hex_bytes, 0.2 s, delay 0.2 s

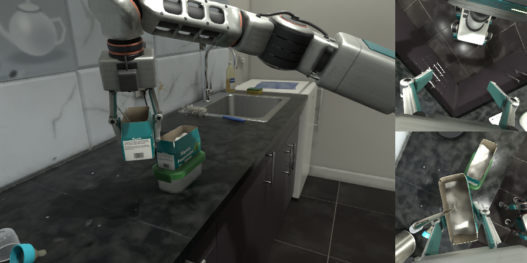R -137 202 576, -4 97 25, 99 0 15, 65. L 290 84 265, 0 100 0, 28 0 -96, 144. Camera 405, -1 33 94, 100 4 0

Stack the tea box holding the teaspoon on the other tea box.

9B789F8577958239A98FF800800800800800800000
